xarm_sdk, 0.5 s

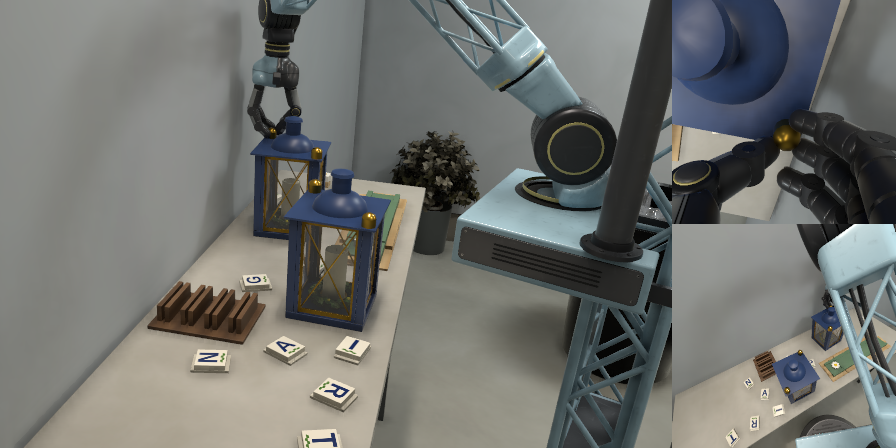R 791 -133 234, 2 1 -100, 84 54 3, 11, tips 0 -16 175, 30 13 177, 0 18 178, -30 5 173. Camera -131 1209 651, 44 -81 -38, -87 -50 7
arm.set_servo_cartesian([790.8, -132.7, 234.2, 178.5, 0.0, 122.8])
arm.set_gripper_position(60)
arm.move_thumb(0.0, -16.3, 174.7)
arm.move_index(30.3, 13.1, 176.8)
arm.move_middle(0.0, 17.8, 178.3)
arm.move_ring(-30.3, 4.6, 173.4)

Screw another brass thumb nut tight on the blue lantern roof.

arm.set_servo_cartesian([790.2, -131.9, 234.0, 178.4, 0.0, 118.2])
arm.set_gripper_position(3)
arm.move_thumb(0.0, 5.6, 164.5)
arm.move_index(30.3, 2.3, 172.7)
arm.move_middle(0.0, 0.5, 171.9)
arm.move_ring(-30.3, 4.4, 173.4)
